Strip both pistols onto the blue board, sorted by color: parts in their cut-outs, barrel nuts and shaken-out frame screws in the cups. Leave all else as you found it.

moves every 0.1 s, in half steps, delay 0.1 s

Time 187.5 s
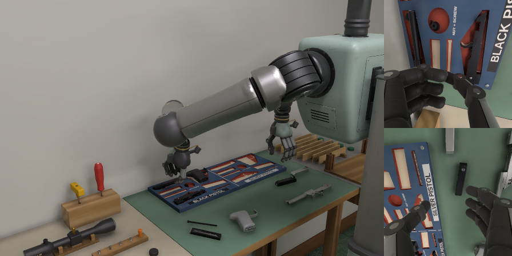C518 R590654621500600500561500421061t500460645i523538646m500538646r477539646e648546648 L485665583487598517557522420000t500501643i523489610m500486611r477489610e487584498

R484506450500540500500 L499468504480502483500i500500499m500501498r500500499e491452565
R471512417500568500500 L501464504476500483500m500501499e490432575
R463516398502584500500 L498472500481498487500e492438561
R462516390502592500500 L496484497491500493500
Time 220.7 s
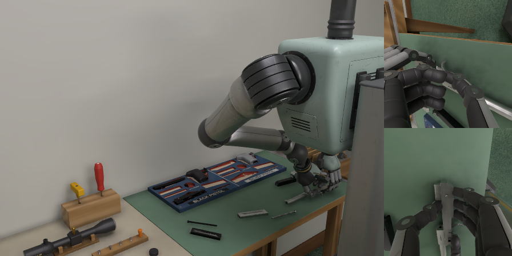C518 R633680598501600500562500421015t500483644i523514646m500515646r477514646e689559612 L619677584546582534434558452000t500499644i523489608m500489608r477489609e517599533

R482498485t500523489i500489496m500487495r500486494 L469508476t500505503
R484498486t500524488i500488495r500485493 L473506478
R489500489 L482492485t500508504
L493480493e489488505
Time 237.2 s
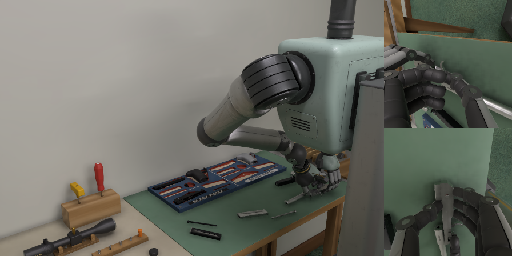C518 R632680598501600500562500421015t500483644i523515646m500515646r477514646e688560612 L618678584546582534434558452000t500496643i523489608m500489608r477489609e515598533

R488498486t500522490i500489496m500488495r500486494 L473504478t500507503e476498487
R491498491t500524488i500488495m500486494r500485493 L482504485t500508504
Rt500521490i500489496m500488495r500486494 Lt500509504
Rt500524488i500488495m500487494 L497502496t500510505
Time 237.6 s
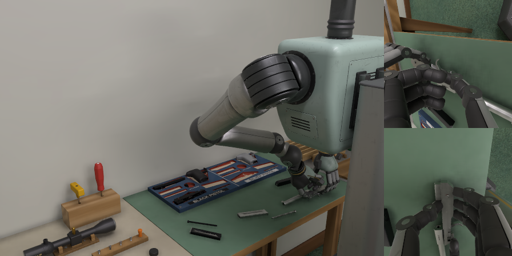C518 R630680596501600500562500421015t500483644i523515646m500515646r477513646e686561614 L613678580547582534434558452000t500496643i523489608m500489608r477489609e510597530

Rm500487495r500485494 Lt500511505
Rt500521490i500490496m500488495r500487494 L497502496t500511505
R498498498t500516493i500493498m500491497r500490496 L495492493t500512505
R500498498 L495480493t500512505
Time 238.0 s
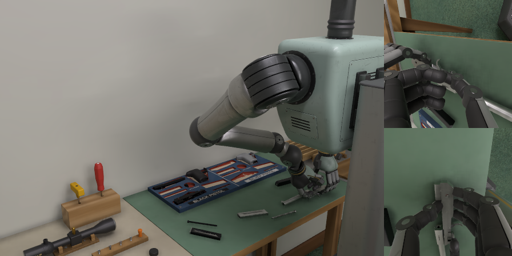C518 R630680596500600500562500421014t500483644i523514645m500515646r477513646e686561614 L613677580547582534434558452000t500497643i523489608m500489608r477489609e510597530

R504498503 L506482503t500510504
R511498506 L522488515t500499500
R519498511 L539496525t500494498
R524498513 L544502530t500493497e547500524
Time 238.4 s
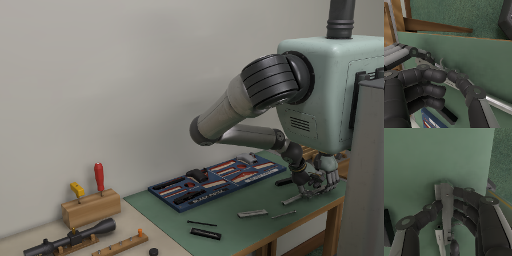C518 R630680596500600500562500421015t500483644i523515646m500515646r477514646e687560613 L614675581546582534434557452001t500507648i523489608m500489608r477489609e511596532

R515498508 L528510518e532500514
L507514505e514504502
R498498498 L496514497e503506496
R496498497 L495512495t500499500e500504498
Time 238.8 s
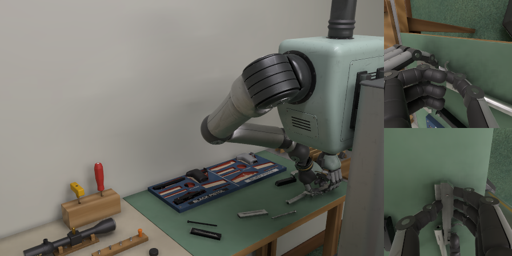C518 R634680599500600500562500421015t500483644i523515646m500515646r477514646e690559611 L621676586546582534434557452000t500501645i523489608m500489608r477489609e518597535

R492498499 L493510493
R488498500t500519492i500490497m500489496r500488496 L489508491t500503502
R486498502t500522490i500489496m500488495r500486495 L485506488t500505503
R482498500t500524488i500488495m500486494r500485493 L484506486t500506503
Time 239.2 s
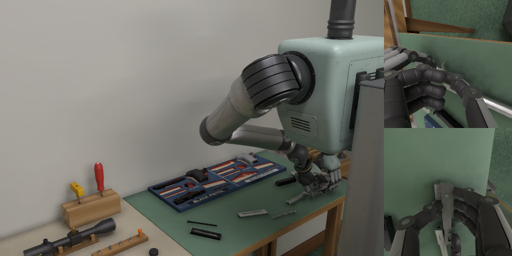C518 R633680599501600500562500422015t500483644i523514646m500515646r477514646e689559612 L620677585546582534434557452000t500496643i523489608m500489608r477489609e517597534

R482498500r500484493 L480506485t500507504
R482498500i500489496 L480506483t500508504
R482498500i500490496r500483493 L480504483500500500500t500509504
R484498500 L480504483t500510504
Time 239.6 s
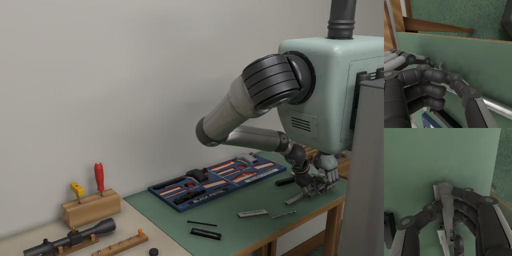C518 R630680599501600500562500422014t500483644i523513645m500515646r477515646e686560613 L617678583546582534434558452000t500495643i523489608m500489608r477489609e514598532

R486498500 L483504488t500510504
R492498499 L489502491t500505502
R496498497 L493500493t500499499
Lt500496498
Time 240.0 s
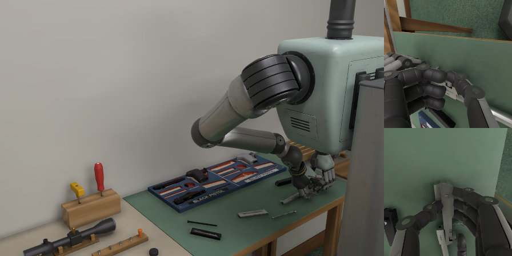C518 R628680600500600500562500422014t500483644i523514646m500515646r477514646e684561614 L614678581546582534434558452000t500503647i523489608m500489608r477489609e511598530

hold
hold
L500486498
L500476498
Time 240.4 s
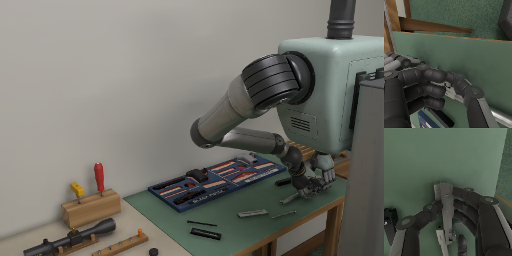C518 R628680600500600500562500422014t500483644i523514646m500515646r477514646e684561615 L614679581546582534434558452000t500501645i523489608m500489608r477489609e511598530

L496476503e497484510
Rt500521490i500490496m500488495r500485494 L490482513e496484512
Rt500516494i500493498m500491497r500488496e496496503 L486492528e500486512
L481498538
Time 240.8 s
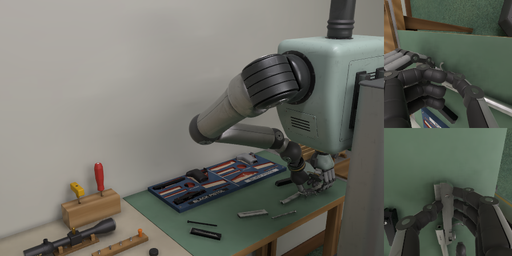C518 R628680600500600500562500422014t500483644i523514646m500515646r477514646e684561615 L613674582546582534434558452000t500501645i523489608m500489608r477489609e510595532

Rr500488495 L481502536
Rt500518492i500492497m500490496 L484510528
Rt500521490i500491496m500488495r500486494 L492518513
R501498496t500523489i500489496m500487495r500485494 L498522502
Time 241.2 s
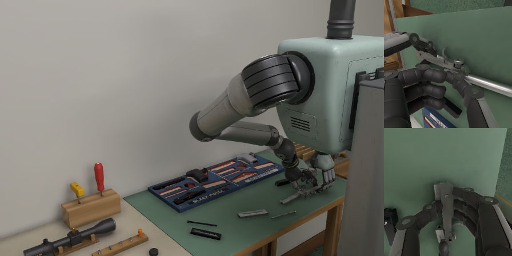C518 R628680600500600500562500421015t500482644i523514646m500515646r477514646e684560615 L609675590546582534434558452000t500501645i523489608m500489608r477489609e510594533

R503498492t500524488r500484493 L499516496
R505498491i500489496m500487495 L499510496
R505498491t500519491i500492497m500490496r500488495 Lt500503502
R505498493t500518492r500489495 Lt500505503
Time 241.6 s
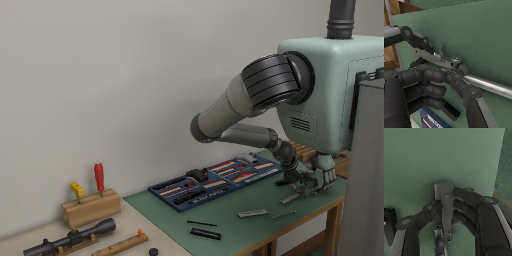C518 R628680599500600500562500421015t500483644i523514646m500515646r477513646e684560615 L609678591546582534434558452000t500496643i523489608m500489608r477489609e511595533

R505498491t500520490i500490496m500489496r500488495 Lt500506503
R505500491t500523488i500488495m500488495r500487494
R505498491t500525488i500487495m500487495r500487494 Lt500507503
R505498491 L500504498t500508503
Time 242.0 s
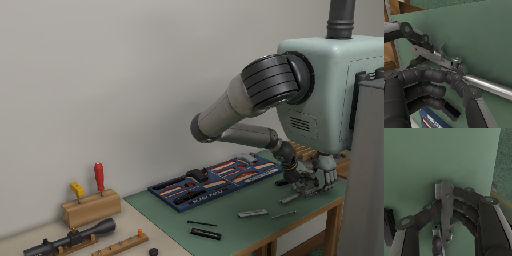C518 R629680598500600501561500421015t500482644i523515646m500515646r477512645e685560614 L609678591546582534434558452000t500496644i523489608m500489608r477489609e511595533

R505498491r500488495 L498500498t500509504
R505498491 L499496496
L497492496t500508503
R501498494t500522489i500490496m500489496r500488495 L497486494
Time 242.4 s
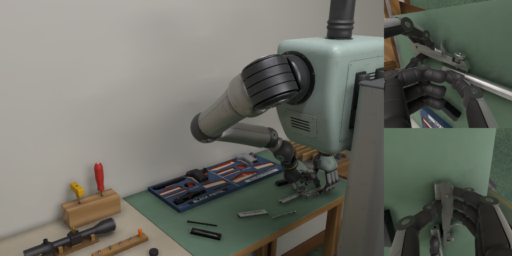C518 R630680597500600500561500421014t500482644i523514646m500515646r477513645e686560614 L609677591546582534434558452000t500499645i523489608m500489608r477489609e511595533

Rt500517493i500493497m500492497r500491496 L490480483
L485476474t500498499
L489484478t500495498
Ri500492497m500491497
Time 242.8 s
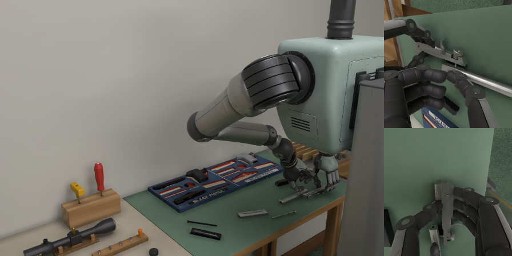C518 R630680596500600500562500421015t500482644i523515646m500515646r477513645e686560613 L607674588546582534434558452000t500505647i523489608m500489608r477489609e507594532

hold
L502498498
Le501494506
hold
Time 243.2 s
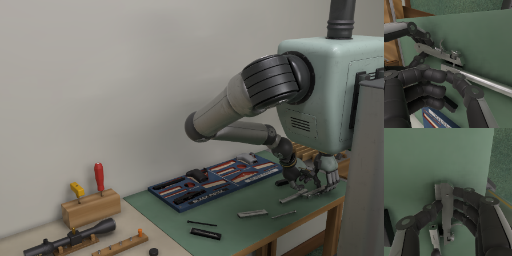C518 R630680596500600500562500421015t500482644i523515646m500515646r477513645e686560613 L607673587546582534434558452000t500501645i523489608m500489608r477489609e506594531

R503498492 L498494498
R508498485 L497486496
R511498481 L480476485497500504500
R506496487 L454464470493500509500
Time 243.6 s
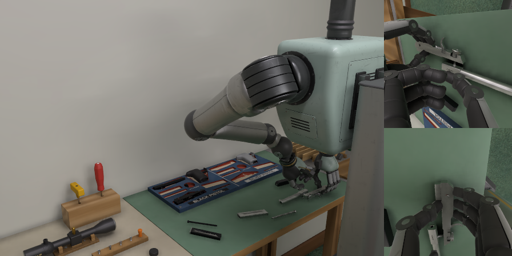C518 R631680595500600500562500421015t500482644i523515646m500515646r477513645e687560613 L606672587546582534434558452000t500500645i523489608m500489608r477489609e506592532

R503492494 L423462454490500515500e450456493
R500488498 L399468442485500518500e441448488
R498484498 L386476435483500520500e440446482
R498480498 L382480430483500522500e442446478
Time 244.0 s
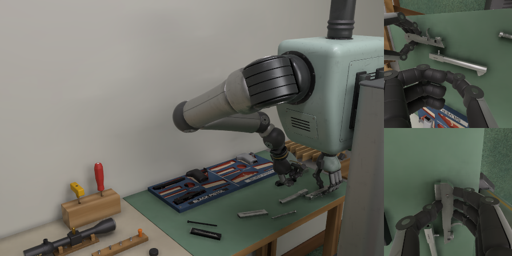C518 R632679594500600500562500421015t500482644i523515646m500515646r477514645e688560612 L591665578538588528429547448000t500500645i523489608m500489608r477489609e495584530

R500476498504500503500 L382480430483500524500
R503478496511500508500t500519491i500491497m500489496r500489496 L382480430481500524500
R501472494520498515500t500521490i500488496m500489496r500490497 L382478430481500524500
R495460493529498522500t500522489i500486495m500487495r500490497 L382478428483500524500e456444468
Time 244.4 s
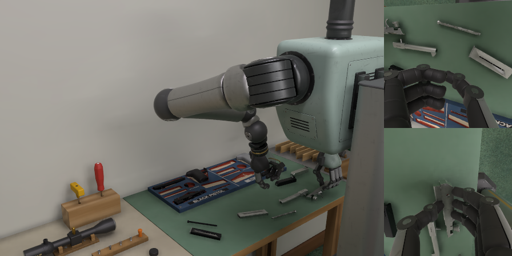C518 R632675594498600504562504421012t500485644i523515646m500514646r477510644e692558610 L565661564523596517423529443000t500500645i523489608m500489608r477489609e483573524

R484454502524514519500i500485494m500488495r500489495 L395478436485500520500e462446469
R466464516507536511500t500512494i500492497m500491497r500494498 L414482448486500516500e474440482
R448474527493550507500t500507497i500498500m500492498r500498500 L423488458486498514500e481446487
R452482526489546505500t500487507i500510506m500505503r500511506 L441492472491498511500e487464488
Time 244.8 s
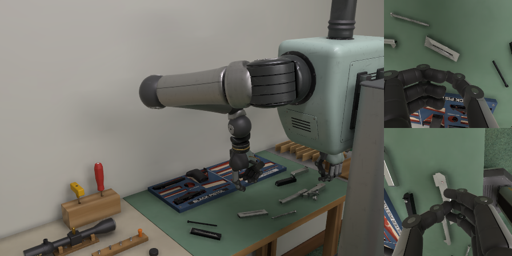C518 R628666595487597519550523416000t500498638i523502641m500510644r477501641e699555604 L542656550508599507420511441000t500500645i523489608m500489608r477489609e474561517

R476490513494526501500t500488507i500511506m500502502e473508523 L472496484495500505500
hold
hold
L504496497
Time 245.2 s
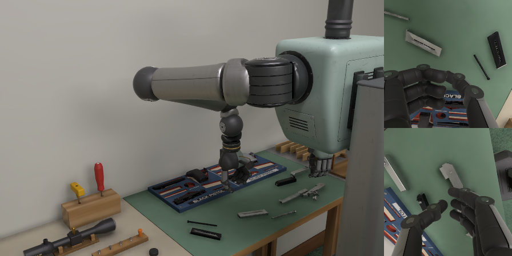C518 R621664599489598516531519407006t500489644i523510646m500512647r477510646e693556609 L534655547503600502420504441000t500500645i523489608m500489608r477489609e472556515

Rr500501500
hold
Rt500499500
R502500498498494498500t500496500i500504500m500503500r500504500
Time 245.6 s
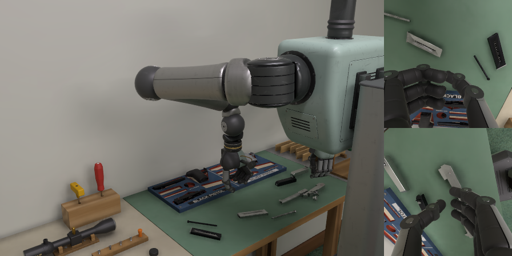C518 R622664599489598516531519407008t500487645i523511647m500512647r477512647e693556609 L535655547503600502420504441000t500500645i523489608m500489608r477489609e472556515

R506502497497486496500t500492500i500508500m500507500r500507500
R514510500491470489500t500489500i500511500m500510500r500510500
R520518503484452482500t500488500i500512500m500512500r500512500
R520528505482450482500
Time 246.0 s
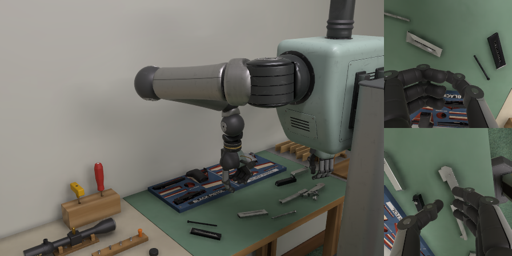C518 R624665599492599512543514411018t500481645i523517647m500517647r477517647e692556610 L535655547503600502420504441000t500500645i523489608m500489608r477489609e472556515

R516534502485462488500
R510530497491478493500m500502500
R504518497
R503508496500498498500
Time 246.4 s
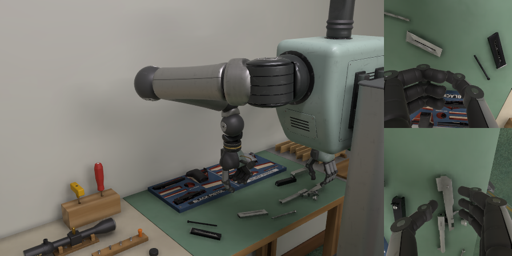C518 R627672600500600500567500426035t500473645i523526647m500526647r477526647e688558612 L535655547503600502420504441000t500500645i523489608m500489608r477489609e472556515

R501502496 L501498496
R498500498
hold
hold
